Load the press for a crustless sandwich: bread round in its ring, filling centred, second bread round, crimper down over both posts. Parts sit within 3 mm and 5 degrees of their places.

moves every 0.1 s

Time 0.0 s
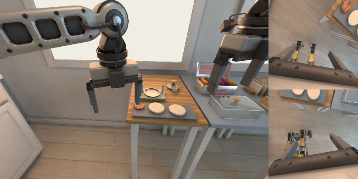C531 R562540319500600500595500530110e613500269 L487556319500600500595500530110e426510282

hold
B503500499
B512500495
B524500491
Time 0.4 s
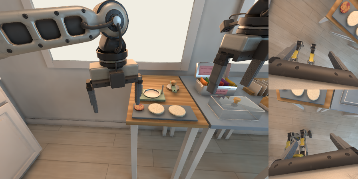C530 R562540320500600500596500529110e612500270 L487555321500600500596500529110e426510282

B536500486
B546499482
B555499479
B560499478
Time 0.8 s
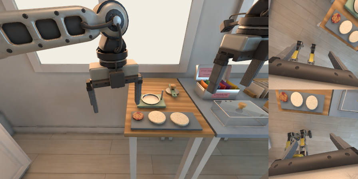C530 R563538322500600500595500530110e613498271 L487554323500600500595500530110e426508282

B563499476
B564498475
R501500500 L501500500 B563498475
B560499477
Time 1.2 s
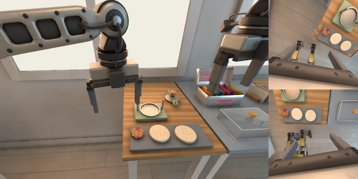C531 R564539320500600500596500529110e614498268 L489554321500600500596500529110e427509280

B554499480
B546499483
R500500499 B536499486
B525500490
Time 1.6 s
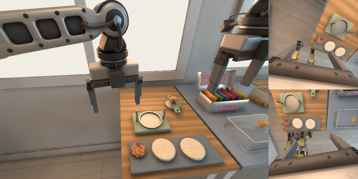C531 R568542316500600500595500530110e618502267 L493558316500600500595500530110e432512279

B513500495
hold
hold
hold
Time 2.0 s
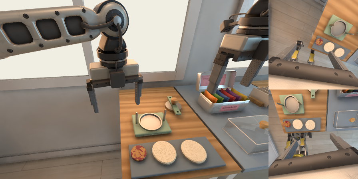C531 R563540317500600500595500530110e613499267 L488555317500600500595500530110e427510280

hold
hold
hold
L490500492
L479500484
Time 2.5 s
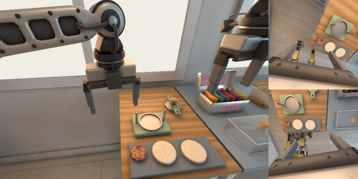C531 R563540317500600500595500530110e613499267 L485555315500600500595500530110e424510279

L471500479
L467500475
L464500473
L463500472
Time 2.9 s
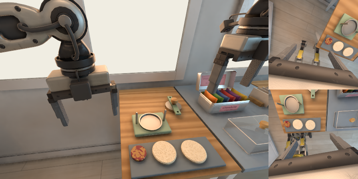C531 R563540317500600500595500530110e613499267 L470555304500600501595499530110e409510272

L463500472
L465500474e467501472
L470500477
L476499482
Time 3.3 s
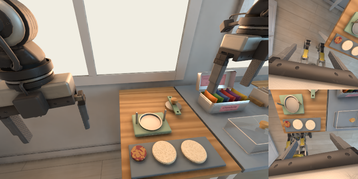C531 R563540317500600500595500530110e614499267 L456555293500600501595499530110e394511261

L487499490
L496500497
hold
hold
hold
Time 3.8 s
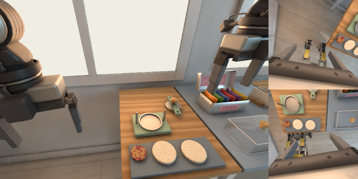C531 R563540317500600500595500530110e613499267 L454555292500600500595500530110e391512258

R501501500 L500500500
R503502500500502500500
R505504501500504500500
R507507502500506500500e504504496
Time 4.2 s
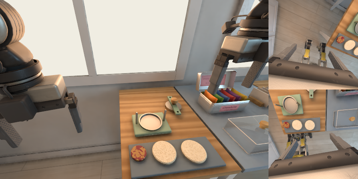C531 R565541317500600500597500526110e614500267 L454555292500600500595500530110e391512258

R510509502500508500500e505505494
R512511502501510501500e506508493
R513514501501511501500e508511493
R513518501500513501500e508513494
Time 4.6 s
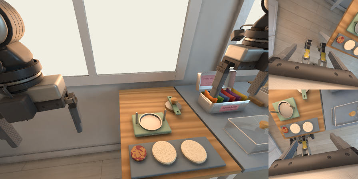C531 R570547318499600501599501510110e617504264 L454555292500600500595500530110e391512258

R513520501499514501500e508514495
R513522501499514501500e508516495
R512525501499514501500e508518496
R509528500499514501500e507519497
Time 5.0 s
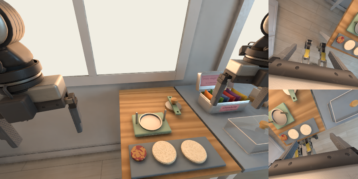C531 R575557318497600500599503489110e620511262 L454555292500600500595500530110e391512258

R506529500499514501500e507520498
R503530499499513501500e506521500
R499531499498513501500e505521502
R496531499498512501500e503521505
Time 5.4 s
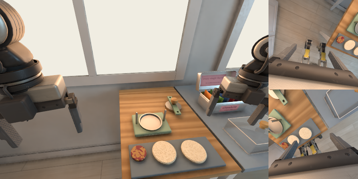C531 R576571318495600498595504469110e623520262 L454555292500600500595500530110e391512258

R493530499499510500500e502522507
R490529499499509500500e502520507
R488528498498508500500e500518510
R486526498499507500500e500517510
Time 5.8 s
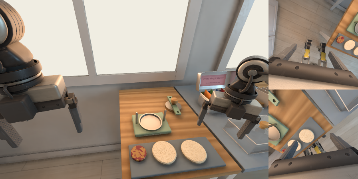C531 R571583317494600497590504456110e624529265 L454555292500600500595500530110e391512258

R485524498500506499500e498514511
R484522497500505499500e497511513
R484520497500504499500e496510513
R485517498500504499500
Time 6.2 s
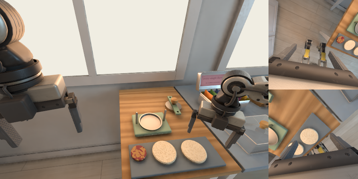C531 R564592316496600497586502450110e622534271 L454555292500600500595500530110e391512258

R487515498500503499500
R488513498501502498500
R489511497501502498500e496505510
R491509498501502499500e496498508 Le499498499
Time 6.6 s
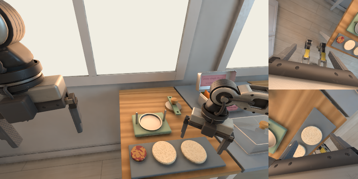C531 R559598315498600498585500447110e620538276 L454555292500600500595500530110e391512258

R493507499501501499500e498498507
R494506499502501499500e498500506
R496505498e499501505
R498503499500500499500e499500503
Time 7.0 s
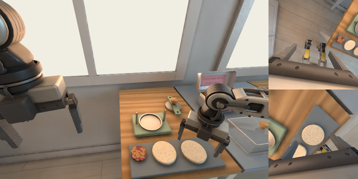C531 R557601315500600500584500446110e619538278 L454556292500600500595500530110e391512258

R499501500e500500503
Re500500501
hold
hold
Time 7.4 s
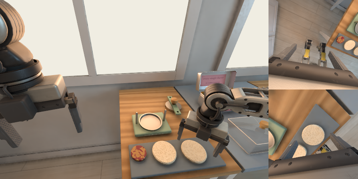C531 R557600315500600500584500446110e619538279 L454555292500600500595500530110e391512258

R500507500500500500494
R500515500
R500518500
R500518500500500500493
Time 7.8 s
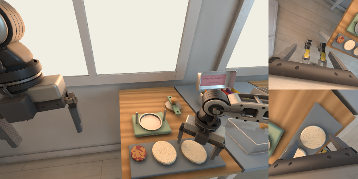C531 R557606315500600500584500446097e618538279 L454555292500600500595500530110e391512258

R499514500
R500509500
R500504500
hold
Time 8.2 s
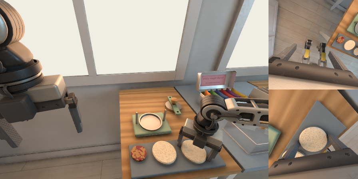C531 R557610315500600500584500446097e618539280 L454555292500600500595500530110e391512258

R500500500500500500490
hold
hold
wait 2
R500500500500500500495
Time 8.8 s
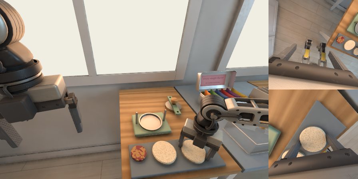C531 R557610315500600500584500446087e618539280 L454555292500600500595500530110e391512258

hold
hold
hold
R500496500
R500488500
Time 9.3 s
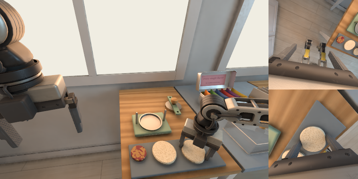C531 R557610315500600500584500446083e618539280 L454555292500600500595500530110e391512258

R495477505500503500500
R486468514500507500500
R477466523500510500500e483496529
R470468529500511500500
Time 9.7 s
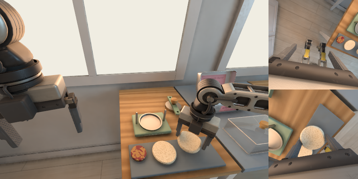C531 R551597320500600500579500438083e615538286 L454555292500600500595500530110e391512258

R466472533500511500500
R465476534500512500500
R464479535501512500500
R463481536501512500500
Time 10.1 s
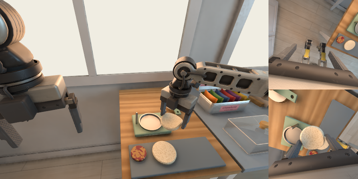C531 R536586335500600500567500425083e600537303 L454555292500600500595500530110e391512258

R464486535500512500500e460492528 Le500501500
R466492533500512500500
R473499527501511500500
R484506516501511500500
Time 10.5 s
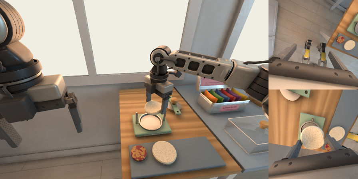C531 R522582349501600499552499415083e584534313 L454555292500600500595500530110e391512258

R493508507501508501500
R498505503501504501500
hold
hold
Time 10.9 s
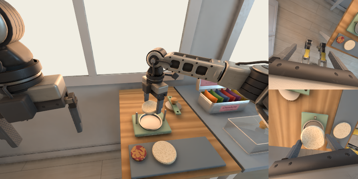C531 R520584351500600500545500411083e582535314 L454555292500600500595500530110e391512258

hold
hold
hold
hold
hold
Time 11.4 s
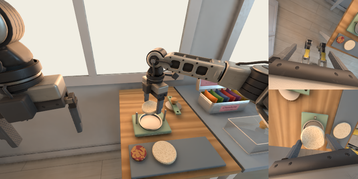C531 R520584351500600500545500411083e582535314 L454555292500600500595500530110e391512258

hold
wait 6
R500506500
R500513500
R500523500
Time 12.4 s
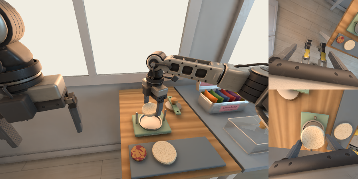C531 R520588351500600500545500411083e582536314 L454555292500600500595500530110e391512258

R499530501
R500531501
R500527500
R500522500
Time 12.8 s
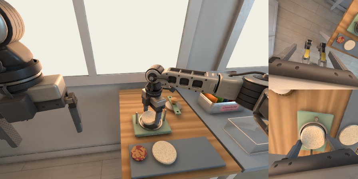C531 R520599351500600500545500411083e582541314 L454555292500600500595500530110e391512258

R500517500
R500511500
R500506500500500500518
R500503500
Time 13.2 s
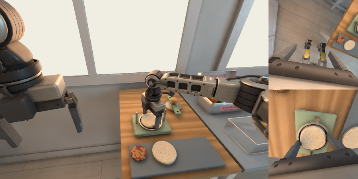C531 R520605351500600500545500411101e581544314 L454555292500600500595500530110e391512258

hold
hold
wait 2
R500492500
R500483499
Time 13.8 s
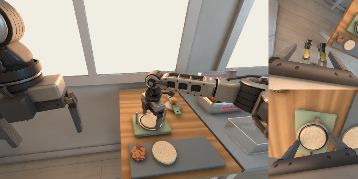C531 R520605351500600500545500411101e582543314 L454555292500600500595500530110e391512258

R498469495
R494461488500500500478
R490464476
R486474464
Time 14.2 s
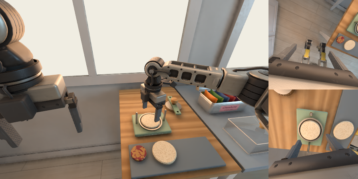C531 R517589346500600501545501411078e582538314 L454555292500600500595500530110e391512258

R483489457
R481502454e496497502
R481514454
R483521457
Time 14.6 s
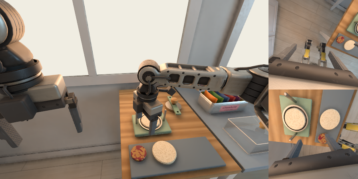C531 R511588329500600501545501411079e581537315 L454555292500600500595500530110e391512258

R486526464
R488527471
R493522482
R497515492
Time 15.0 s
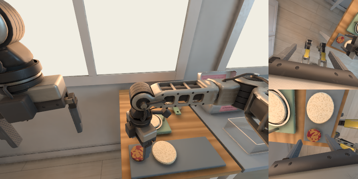C531 R505600314500600501545500411079e577543316 L454555292500600500595500530110e391512258

R499508498
hold
R500500500
hold
R500501500
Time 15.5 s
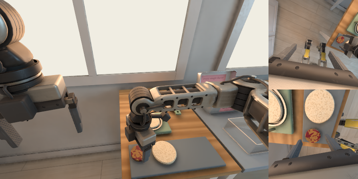C531 R504602313500600500545500411079e576544316 L454555292500600500595500530110e391512258

R500506501
R500512501
R500516501
R500517500499500500489
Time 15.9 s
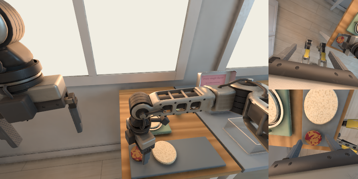C531 R504607313500600500545500411078e576546316 L454555292500600500595500530110e391512258

R500512500
R500507500
R500504500
hold
